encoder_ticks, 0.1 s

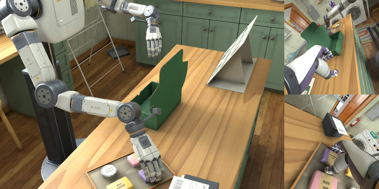R joints 29 14 -14 65 -10 -60 47, 676 -326 825, 7 -4 -100, 84 -54 8, 66, tips 15 6 125, 21 87 126, 4 88 125, -13 88 121, -28 90 109. L joints -20 56 8 118 94 -59 -56, 384 286 954, 10 -20 -98, -43 87 -22, 48, tips 15 -15 124, 21 -78 125, 4 -78 125, -12 -79 121, -27 -81 109. Torso joints 802. Base. Camera 996 -985 1624, -39 74 -55, 89 45 -3
2378,2207,1892,2789,1933,1364,2580,66,15,6,125,21,87,126,4,88,125,-13,88,121,-28,90,109,1821,2684,2140,3388,3118,1373,1416,48,15,-15,124,21,-78,125,4,-78,125,-12,-79,121,-27,-81,109,802,0,0,2048

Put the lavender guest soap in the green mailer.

2378,2207,1893,2790,1934,1364,2579,65,15,8,125,21,85,126,4,85,125,-13,86,121,-28,88,109,1821,2684,2140,3388,3118,1373,1416,48,15,-15,124,21,-78,125,4,-77,125,-12,-79,121,-27,-81,109,802,0,0,2048
